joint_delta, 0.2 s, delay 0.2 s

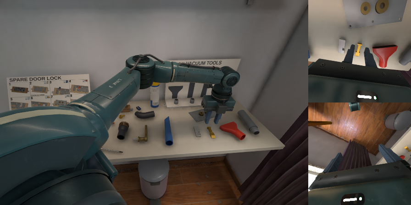R joints 111 42 -89 112 -70 98 -109, 389 -148 207, 0 0 -100, 0 100 0, 110. L joints 93 28 -100 70 96 -83 85, 572 181 50, 0 0 -100, 70 -72 0, 30. Torso joints 252. Base. Head 45 35. Camera 92 62 451, 58 57 -58, 70 -71 0

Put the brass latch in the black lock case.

L477497497491487520496500
